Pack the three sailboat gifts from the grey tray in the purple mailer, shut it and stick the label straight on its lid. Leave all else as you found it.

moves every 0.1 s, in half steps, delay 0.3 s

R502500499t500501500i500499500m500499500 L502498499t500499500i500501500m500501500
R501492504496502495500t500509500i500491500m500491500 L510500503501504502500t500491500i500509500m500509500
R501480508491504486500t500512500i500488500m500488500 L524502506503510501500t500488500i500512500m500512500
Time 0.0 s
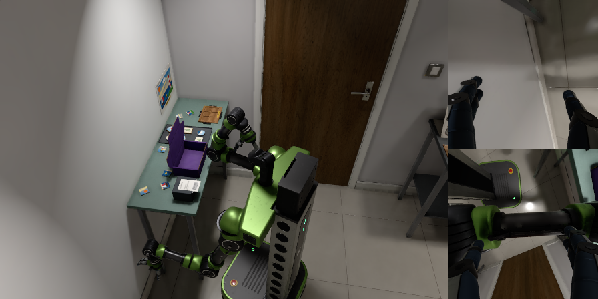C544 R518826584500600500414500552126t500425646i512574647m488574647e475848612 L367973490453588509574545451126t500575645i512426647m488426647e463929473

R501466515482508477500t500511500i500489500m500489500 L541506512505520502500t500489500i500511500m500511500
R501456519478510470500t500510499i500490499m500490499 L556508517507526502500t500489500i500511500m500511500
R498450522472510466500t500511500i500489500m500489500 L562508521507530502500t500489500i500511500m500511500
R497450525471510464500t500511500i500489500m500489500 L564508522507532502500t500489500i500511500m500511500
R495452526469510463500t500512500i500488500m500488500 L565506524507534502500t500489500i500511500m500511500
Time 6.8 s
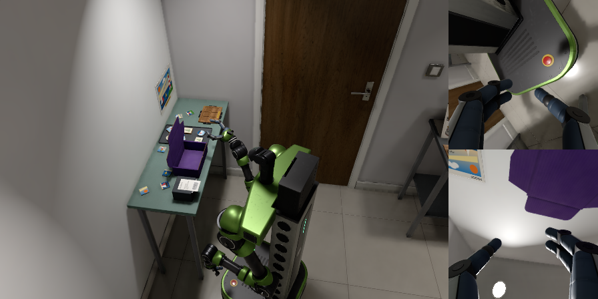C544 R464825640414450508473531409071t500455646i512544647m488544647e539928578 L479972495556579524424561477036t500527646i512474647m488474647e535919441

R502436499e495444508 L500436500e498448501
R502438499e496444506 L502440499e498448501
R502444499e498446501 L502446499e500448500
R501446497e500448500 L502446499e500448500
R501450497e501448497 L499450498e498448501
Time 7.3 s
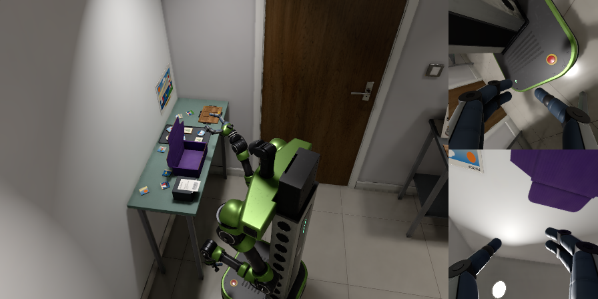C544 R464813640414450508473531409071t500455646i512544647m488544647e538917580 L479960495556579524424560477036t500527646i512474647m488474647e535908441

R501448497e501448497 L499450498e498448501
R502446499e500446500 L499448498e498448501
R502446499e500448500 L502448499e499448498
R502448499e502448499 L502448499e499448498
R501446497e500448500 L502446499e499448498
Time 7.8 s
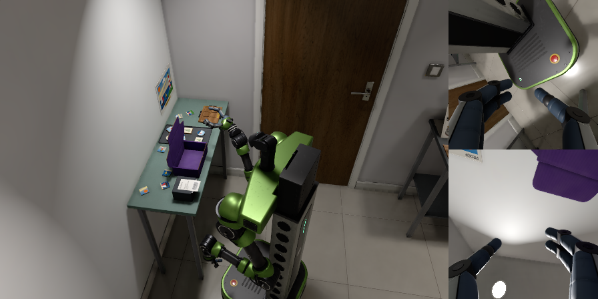C544 R464802640414450508473531409071t500455646i512544647m488544647e538906580 L479949495556579524424560477036t500527646i512474647m488474647e535897441

R501446497e500448500 L502446499e498448501
R501446497e500448500 L500448500e498448501
R501448497e501448497 L500450500e498448501
R502446499e500446500 L499446498e498448501
R502446499e500446500 L501446497e500448500
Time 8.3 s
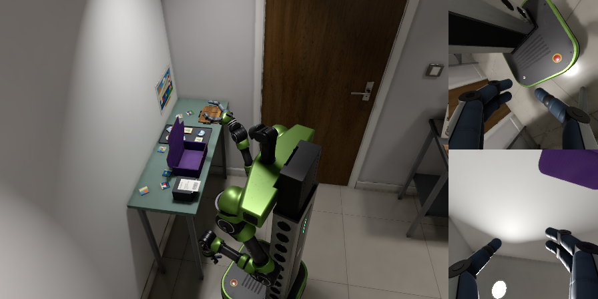C544 R464792640414450508473531409071t500455646i512544647m488544647e538895580 L479939495556579524424560477036t500527646i512474647m488474647e535886441

R502446499e500448500 L501446497e500448500
R501446497e500448500 L502448499e499448498
R501446497e500448500 L502448499e497448499
R501448497e501448497 L502448499e497448499
R501448497e501448497 L502450499e498448501
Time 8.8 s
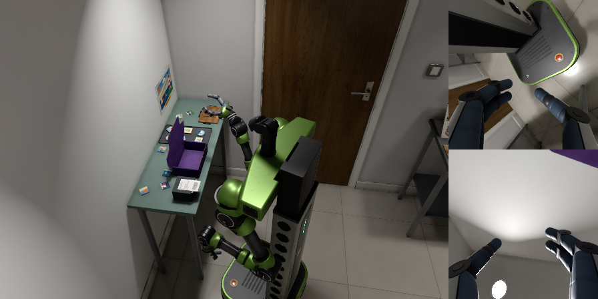C544 R464780640414450508473531409071t500455646i512544647m488544647e538884580 L479927495556579524424561477036t500527646i512474647m488474647e535875441

R501446497e500448500 L500446500e498448501
R501446497e500448500 L500448500e498448501
R502446499e502448499 L499448498e498448501
R502446499e502446499 L501448497e500446500
R504444499e500446500 L501446497e500446500
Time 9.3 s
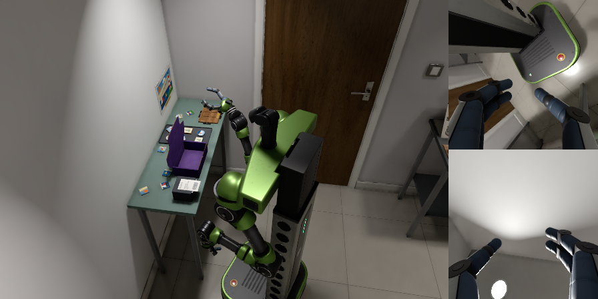C544 R464769640414450508473531409071t500455646i512544647m488544647e538873580 L479916495556579524424561477036t500527646i512474647m488474647e535864441

R503444497e500446500 L502444499e499446498
R503444497e500446500 L502444499e497448499
R501446497e500448500 L502446499e497448499
R501448497e500448500 L501448497e498448501
R501446497e500448500 L501448497e498448501
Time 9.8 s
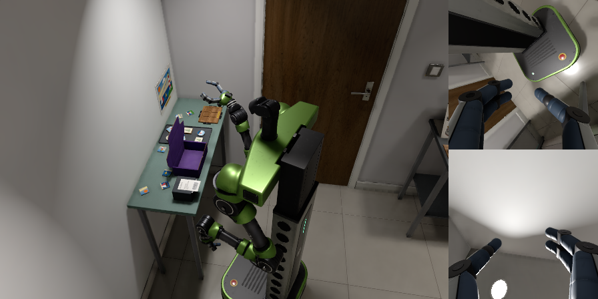C544 R464758640414450508473531409071t500455646i512544647m488544647e538861580 L479904495556579524424560477036t500527646i512474647m488474647e535853441

R502446499e500448500 L501448497e498448501
R502446499e500448500 L500448500e498448501
R502448499e502448499 L500448500e498448501
R501448497e501448497 L500448500e497448499
R501446497e501448497 L502448499e499448498
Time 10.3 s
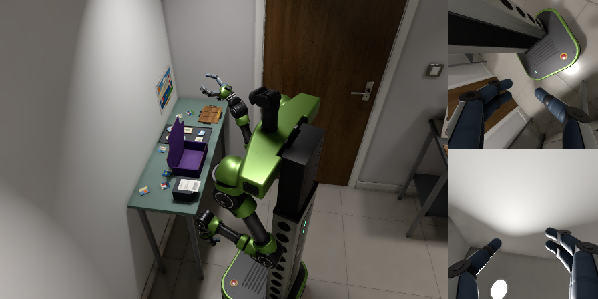C544 R464746640414450508473531409071t500455646i512544647m488544647e538850580 L479893495556579524424561477036t500527646i512474647m488474647e535842441

R501448497e501448497 L501450497e500446500
R501454497e506450493 L501454497e500446500
R503462497e509454490 L501462497e500452500
R503472497e505466492 L502472499e499462498
R504480499e503478497 L502480499e499476498
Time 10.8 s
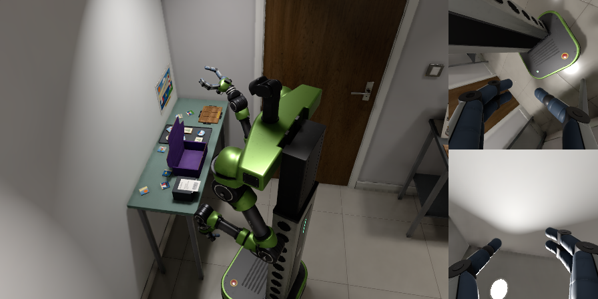C544 R464735640414450508473531409071t500455646i512544647m488544647e538839580 L479882495556579524424560477036t500527646i512474647m488474647e535831441

R502488499e500488500
hold
hold
R501496497
hold
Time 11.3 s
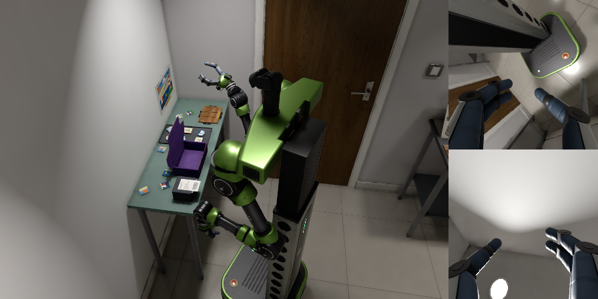C544 R464730640414450508473531409071t500455646i512544647m488544647e539832578 L479877495556579524424560477036t500527646i512474647m488474647e535823441

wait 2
R501496497 L501496497
R501488497e500490500 L501490497e498492501
R501476497e500478500 L502476499e498478501
R503460497e502462499 L502462499e497462499
R503448497e499452503 L500448500e497452499
R504434499e493444509 L501436497e498448501
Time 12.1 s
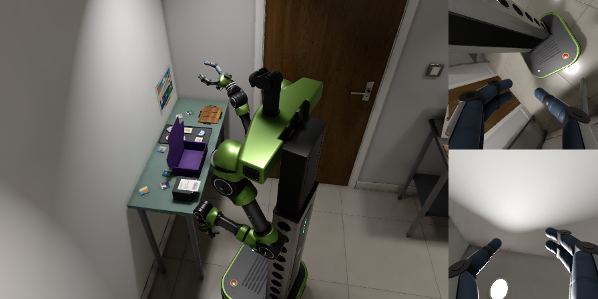C544 R464729640414450508473531409071t500455646i512544647m488544647e539832578 L479876495556579524424561477036t500527646i512474647m488474647e535823441

R502434499e493444509 L501434497e498448501
R502438499e494444507 L501438497e498448501
R501446497e500448500 L502448499e498448501
R501448497e501448497 L502450499e498448501
R501446497e501448497 L502448499e497448499
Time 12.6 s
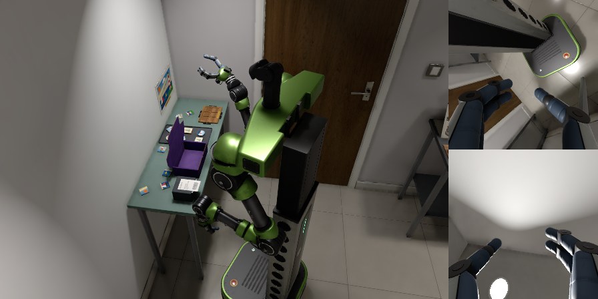C544 R464718640414450508473531409071t500455646i512544647m488544647e538822580 L479865495556579524424560477036t500527646i512474647m488474647e535814441

R501446497e500446500 L501446497e498448501
R503446497e500448500 L501446497e498448501
R503446497e500448500 L501448497e498450501
R504448499e502448499 L502448499e498450501
R502448499e502448499 L502448499e497448499
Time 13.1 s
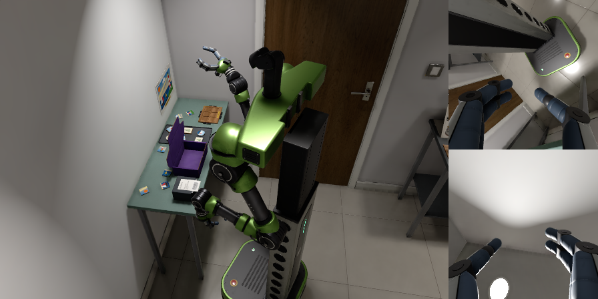C544 R464707640414450508473531409071t500455646i512544647m488544647e538811580 L479854495556579524424561477036t500527646i512474647m488474647e535802441

R501448497e501448497 L502448499e497448499
R501446497e500448500 L501448497e498448501
R503450497e503448497 L501452497e498448501
R503460497e508452488 L501460497e500448500
R503474497e508466488 L502476499e498464501
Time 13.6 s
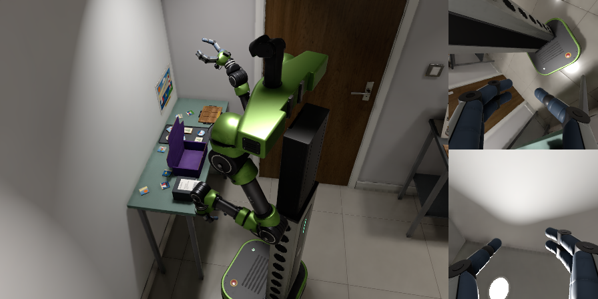C544 R464696640414450508473531409071t500455646i512544647m488544647e538800580 L479843495556579524424561477036t500527646i512474647m488474647e535791441

R501488497
hold
hold
hold
B500495505
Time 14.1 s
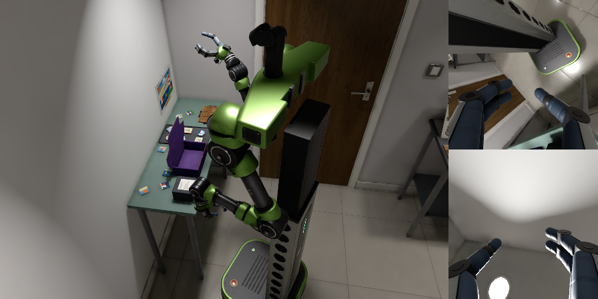C544 R464689640414450508473531409071t500455646i512544647m488544647e539791578 L479836495556579524424561477036t500527646i512474647m488474647e535782441

B501487512
L502498499 B502478521
B503470528
L505496507498500501500 B504461536
B505454542
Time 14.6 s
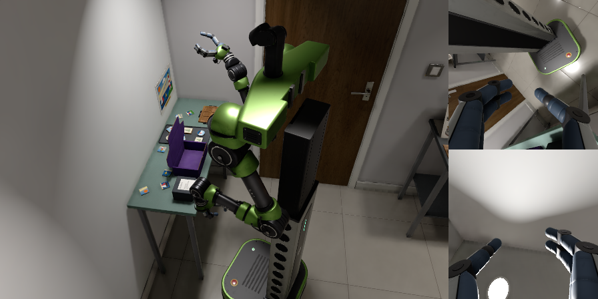C544 R462689640414450507475531409071t500455646i512544647m488544647e539791580 L480836495556579525424561476036t500527646i512474647m488474647e537782443

B506448548
B506443553
B507439558
B508436561
B509433563
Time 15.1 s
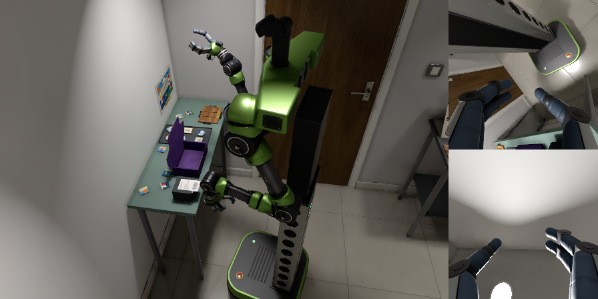C544 R455689647414450497485531406071t500455646i512544647m488544647e536791598 L489836505552579531427560468036t500527646i512474647m488474647e553782462

B509432564
L499500503 B509432564
B508434562
B508437560
R500498496 B507441556
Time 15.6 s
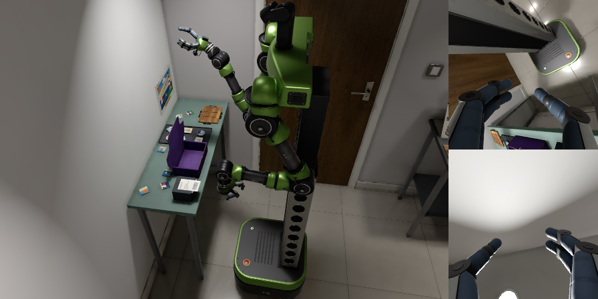C544 R436689657417450476508531405071t500455646i512544647m488544647e527791626 L502836527543580542437560451036t500527646i512474647m488474647e574782497

B506445552
B505451546
B505458540
B504465533
B502473526
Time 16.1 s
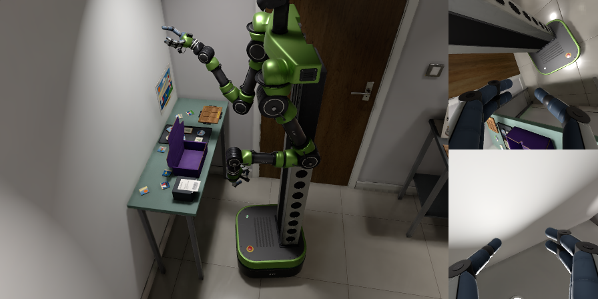C544 R417689662424450460528531409071t500455646i512544647m488544647e513791651 L509836549534580550449560439036t500527646i512474647m488474647e586782534

B501482517
B501491509
hold
hold
hold
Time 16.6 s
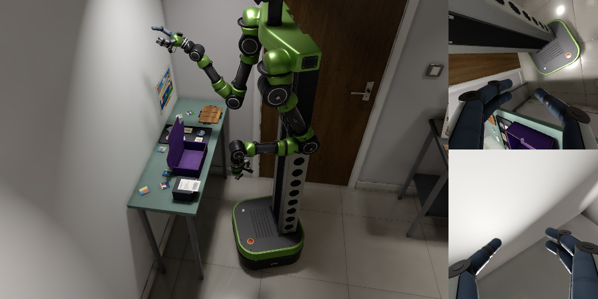C544 R406689663429450451538531413071t500455646i512544647m488544647e504791662 L511836561528580554456560433036t500527646i512474647m488474647e589782555

hold
hold
R502504506i500499500m500499500
R505526509505500492500
R508556510510502481500
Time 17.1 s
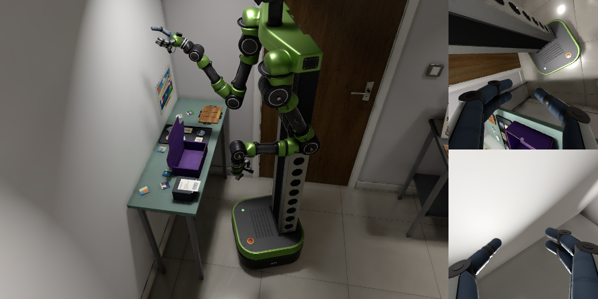C544 R406689661429450451538531413071t500455646i512544647m488544647e503791662 L511836560528579554456560433036t500527646i512474647m488474647e589782555

R512588515516504470500
R513610518519504465500
R512622521521504460500
R513626523523504459500
R513626523522504457500
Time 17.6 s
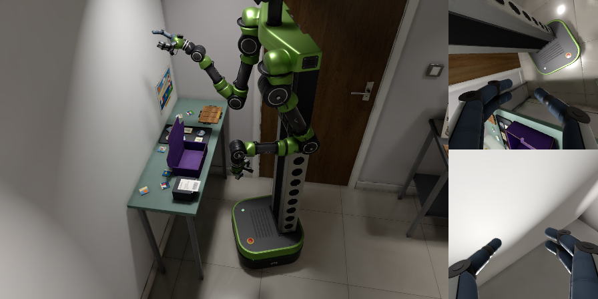C544 R407697664424458450540532414071t500455646i512543647m488543647e508793662 L511836561528580554456560433036t500527646i512474647m488474647e589782555

R513626523523504459500
R514624520522504457500
R518624519522504457500
R522622517522504457500
R526622518522504457500
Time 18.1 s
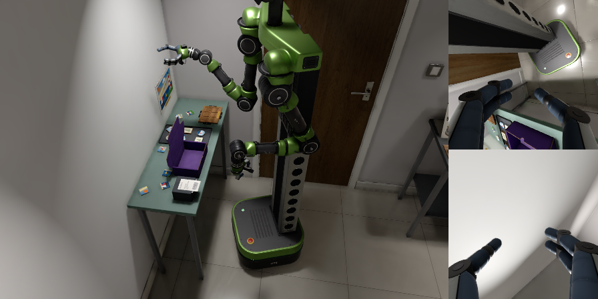C544 R408721668416487448546532417071t500455646i512543647m488543647e522794659 L511836560528580554456560433036t500527646i512474647m488474647e589782555

R528620517522504457500
R530618516522504457500
R532618516522504457500
R534616515522504457500
R535616514522504457500
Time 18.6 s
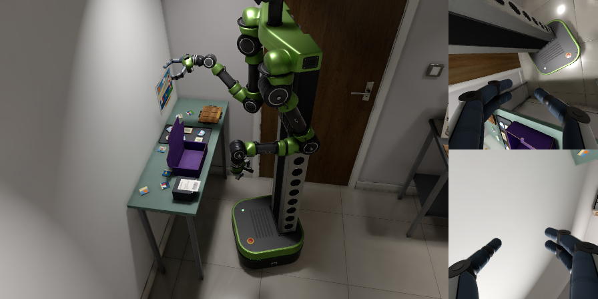C544 R413751673416525452554530421071t500455646i512543647m488543647e531794655 L511836560528580554456560433036t500527646i512474647m488474647e589782555

R537614514522504457500
R539614513522504457500
R539614513522504457500
R539614513521504455500
R537614514521502455500
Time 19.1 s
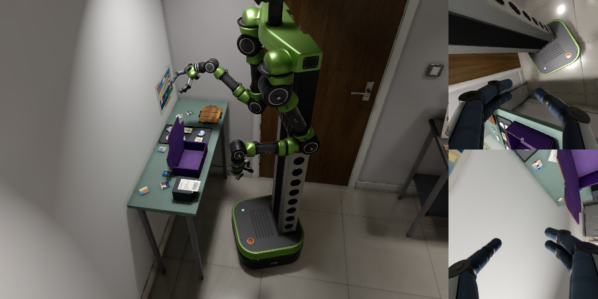C544 R420777676427556461560525424071t500455646i512543647m488543647e538794652 L511836560528580554456560433036t500527646i512474647m488474647e589782555

R537612514520502456500
R537614512520502458500
R538614511520502458500
R538614511520502458500
R539612513520502456500
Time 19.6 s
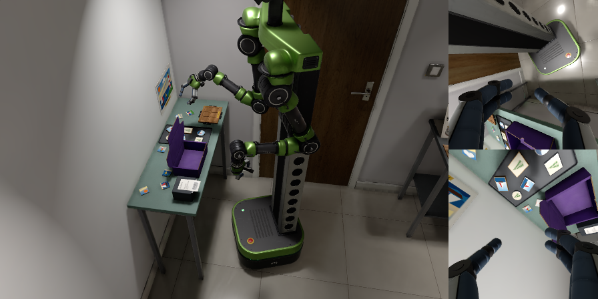C544 R428802679448581473565516426071t500455646i512543647m488543647e542793651 L511836560528580554456560433036t500527646i512474647m488474647e589782555

R539612513520500456500
R537610512520500456500
R537608512520500458500
R530592510518500463500
R524572508513500473500
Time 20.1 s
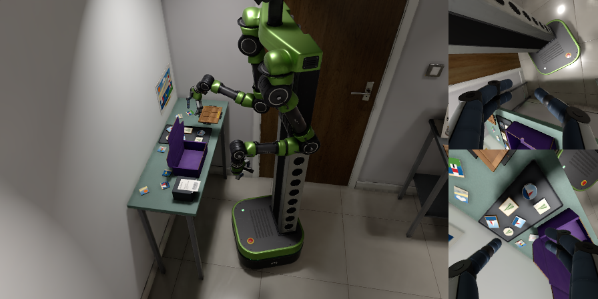C544 R437827682476596486568506427071t500455646i512543647m488543647e542793652 L512836560528580554456560433036t500527646i512474647m488474647e589782555

R515542505509500484500
R509520501
hold
hold
hold
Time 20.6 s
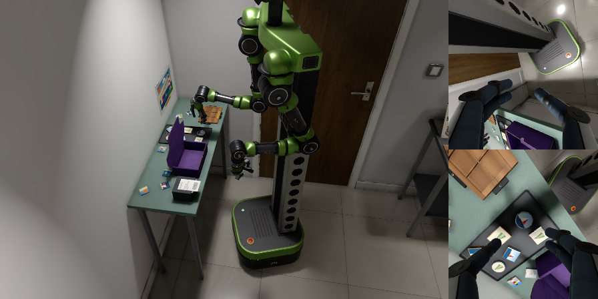C544 R443845685500600498568498427071t500455646i512543647m488543647e539793654 L511836560528580554456560433036t500527646i512474647m488474647e589782555

hold
R501524502
R501550502t500505500i500497500m500497500
R501582504t500502500i500498500m500498500
R501596504t500506500i500495500m500495500
R501594504t500499500i500499500m500499500
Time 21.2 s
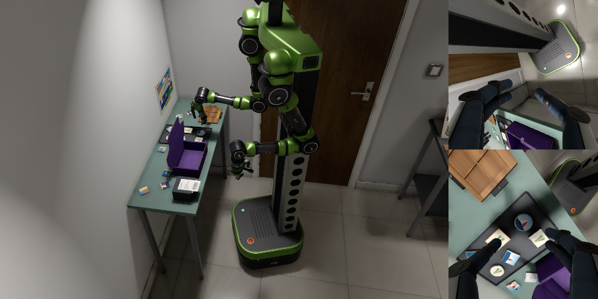C544 R444846685501600499568498427071t500455646i512543647m488543647e539793654 L511836560528580554456560433036t500527646i512474647m488474647e589782555

R501576504t500499500i500501500m500501500
R501548502
Ri500501500m500501500
hold
hold
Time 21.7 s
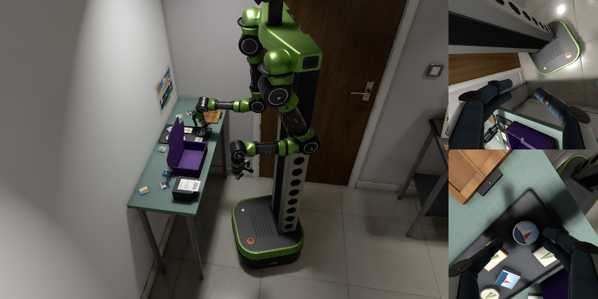C544 R444866685502600498568498427065t500458646i512541647m488541647e538794655 L511836560528580554456560433036t500527646i512474647m488474647e589782555

hold
hold
R502498499
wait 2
R503498501
R504500500
R505504502
R503508501
R503512501
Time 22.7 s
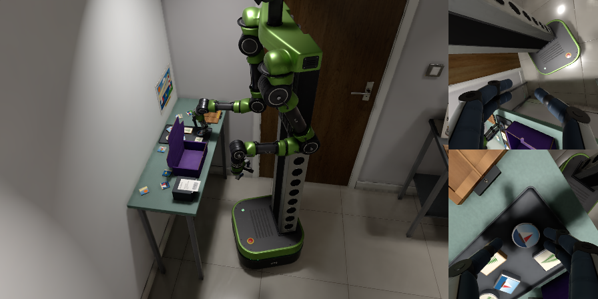C544 R444867685501600499568498427066t500458646i512541647m488541647e537794655 L511836560528580554456560433036t500527646i512474647m488474647e589782555

R500512500
R502514499
R500514500
R500514500
R500514500
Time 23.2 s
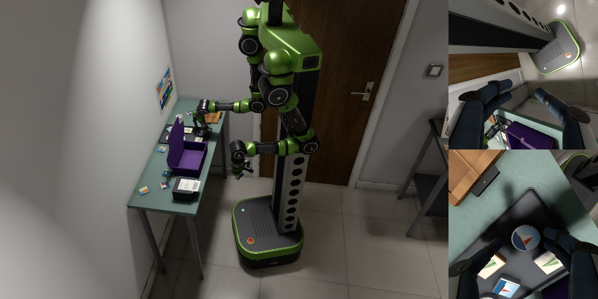C544 R444869686501600498568498427066t500458646i512541647m488541647e537794655 L511836560528580554456560433036t500527646i512474647m488474647e589782555

R502514499
R502514499
R500512500
R500514500
R502514499
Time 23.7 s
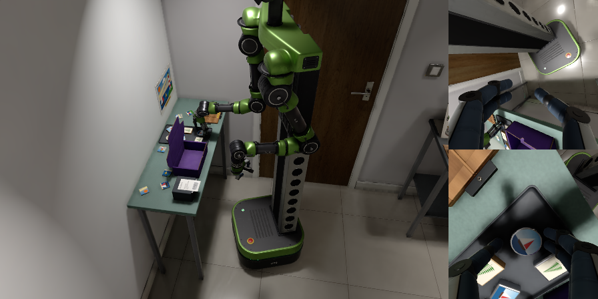C544 R444872686501600498568498427066t500458646i512541647m488541647e537794655 L511836560528580554456560433036t500527646i512474647m488474647e589782555

R502498499
hold
Rt500499500
hold
hold
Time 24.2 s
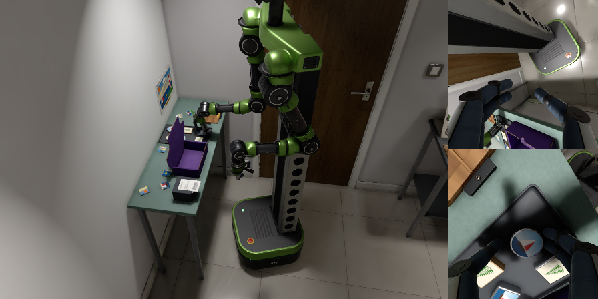C544 R444873686501600499568499427066t500458645i512541647m488541647e536794655 L512836560528580554456560433036t500527646i512474647m488474647e589782555

hold
Rt500505500i500495500m500495500
hold
Rt500505500i500495500m500495500
Rt500505500i500495500m500495500
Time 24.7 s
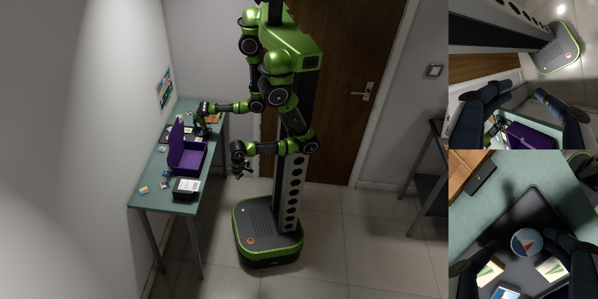C544 R444873686501600499568498427067t500457645i512541647m488541647e536794655 L511836560528580554456560433036t500527646i512474647m488474647e589782555

Rt500505500i500495500m500495500
Rt500505500i500495500m500495500
Rt500505500i500495500m500495500
Rt500499500i500495500m500499500
Rt500499500i500494500
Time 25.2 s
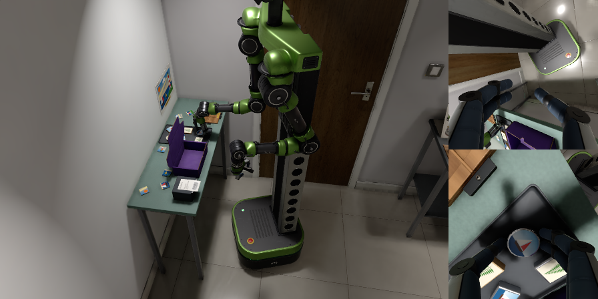C544 R444873686501600499568498427052t500465645i512533647m488534647e536794655 L511836560528580554456560433036t500527646i512474647m488474647e589782555

R502500499t500503499i500498499m500497499
Rt500511498i500495498m500492498
Rt500517496i500492497m500489497
Rt500517496i500489497m500488497
Ri500489498m500487498
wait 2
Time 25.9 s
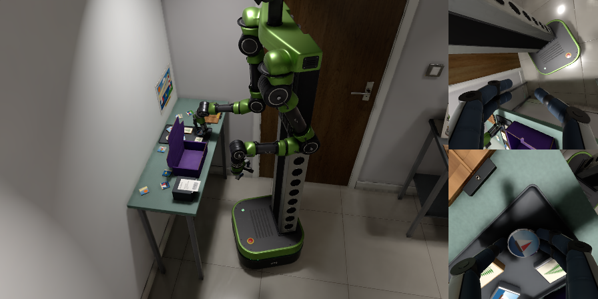C544 R444873686501600499568498427047t500467645i512529646m488533646e536794655 L511836560528580554456560433036t500527646i512474647m488474647e589782555

R500470496500502500500
R499442487498504501500
R499422458496512501500
R497422426494522502500
R495430397494530502500
R492440383494534502500i500491498m500485497
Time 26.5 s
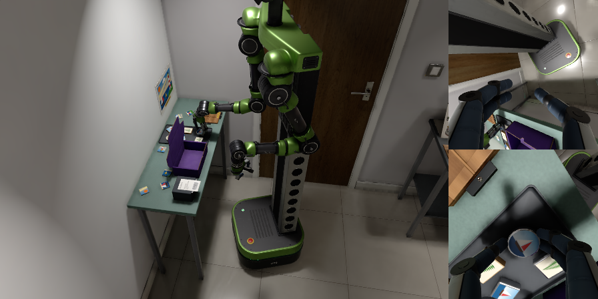C544 R444870685501600498568498426047t500467645i512529646m488533647e537794655 L511836560528580554456560433036t500527646i512474647m488474647e589782555

R491450375493536503500
R490456373493536503500
R489464371493536503500i500495498m500484496
R488470368493536503500
R489480365493536503500
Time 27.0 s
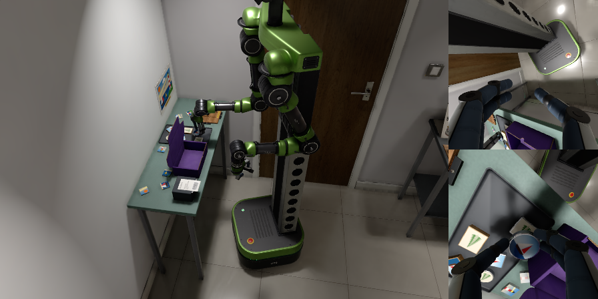C544 R443856668499600495554497416043t500469644i512525646m488534647e539794658 L512836560528580554456560433036t500527646i512474647m488474647e589782555

R489486365492536501500
R489494365492536501500
R489502365494536502500
R490514367496536501500
R489528378497534499500
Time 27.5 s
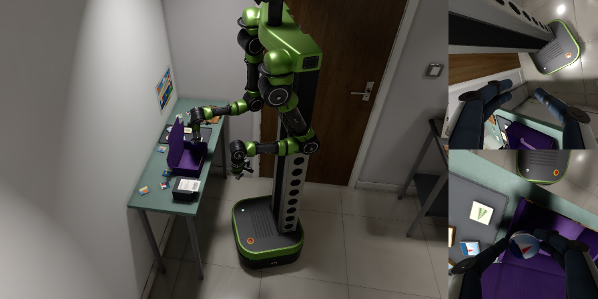C544 R441850637494599491528493404043t500469644i512525645m488533647e529794658 L511836560528580554456560433036t500527646i512474647m488474647e589782555

R492554407502530493500
R494578440506526487500
R497590471509520484500
R500588489509514484500
R501572497
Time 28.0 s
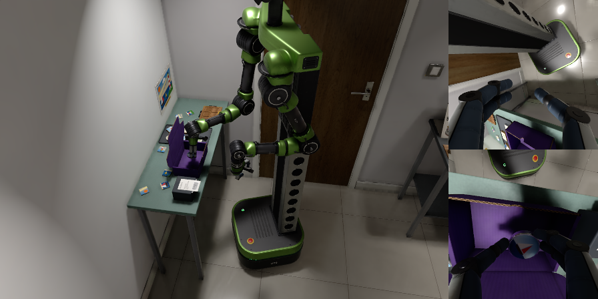C544 R438854611491599491503491400043t500469644i512525645m488533647e514793648 L511836560528580554456560433036t500527646i512474647m488474647e589782555

R503554501502504495500i500496499
R503532501
hold
hold
hold
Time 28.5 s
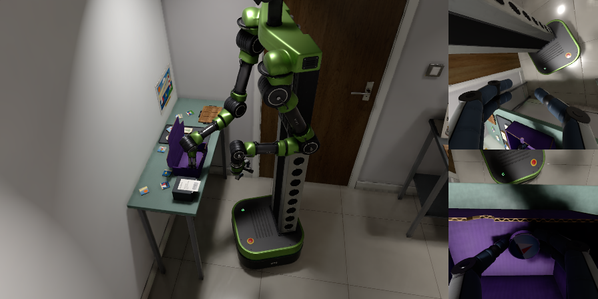C544 R438871607500600497492497400043t500469644i512525645m488533647e503790640 L511836560528580554456560433036t500527646i512474647m488474647e589782555

hold
hold
hold
R501498504
hold
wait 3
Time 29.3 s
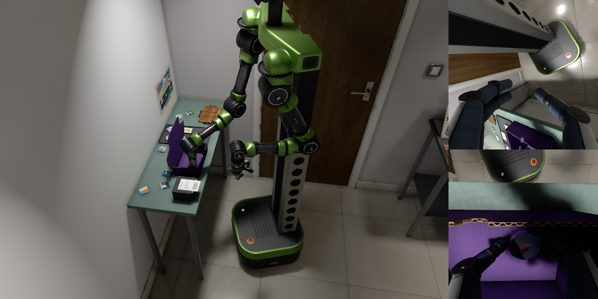C544 R438873607500600497492497400043t500469644i512525645m488533647e502790640 L511836560528579554456560433036t500527646i512474647m488474647e589782555

Rt500506499i500498500m500492498
Rt500501500i500499500m500499500
Rt500498500i500501500m500501500
Rt500497500i500503500m500502500
Rt500497500i500504500m500504500
Rt500494500i500510500m500506500
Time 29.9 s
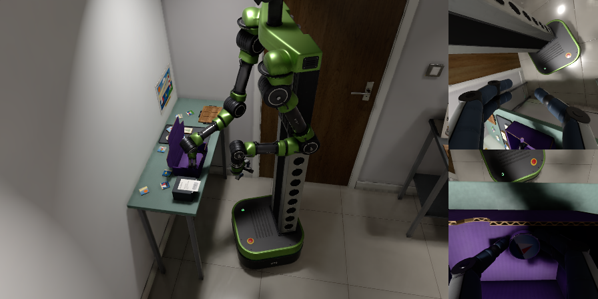C544 R438873607500600497492497400045t500468645i512526646m488535647e502790640 L511836560528579554456560433036t500527646i512474647m488474647e589782555

Ri500510501m500503500
Rt500496501
R503500501m500499500
Ri500502500
R503484501
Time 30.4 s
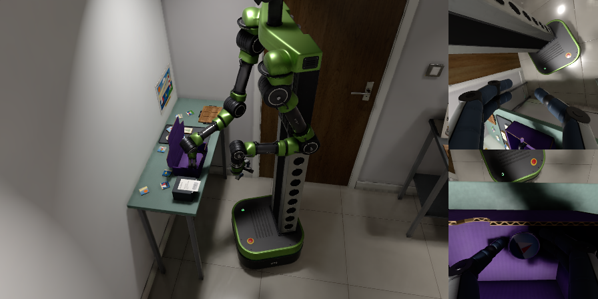C544 R438873607500600497492497400059t500462645i512535646m488539647e502790640 L511836560528579554456560433036t500527646i512474647m488474647e589782555

R503456501499498503500
R502422506495494508500
R503394514491488514500
R502394540489486515500t500499500i500501500m500501500
R501414575491486510500
R497444608497490503500i500501500
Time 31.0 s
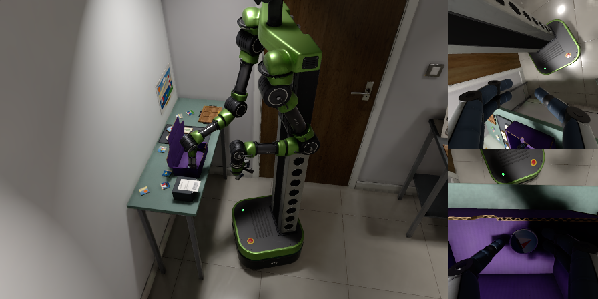C544 R438867607499600496493496400061t500461646i512538647m488539647e505791642 L511836560528579554456560433036t500527646i512474647m488474647e589782555

R496466628499492498500
R494480635502494495500
R495490637502494495500
R493496638500494496500
R493502638499492496500
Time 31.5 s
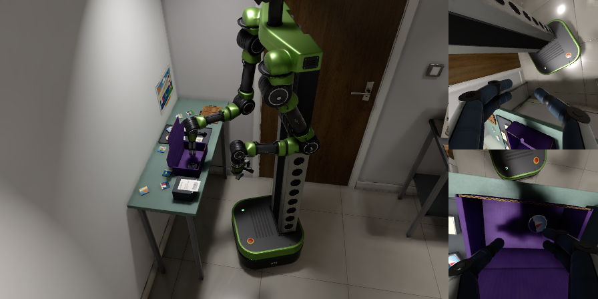C544 R437851623494599490502490400062t500460645i512539646m488539647e517794652 L512836560528579554456560433036t500527646i512474647m488474647e589782555

R492506636496492495500
R492514636494492496500
R487520634494492496500
R481526634493492494500
R464528623495492491500
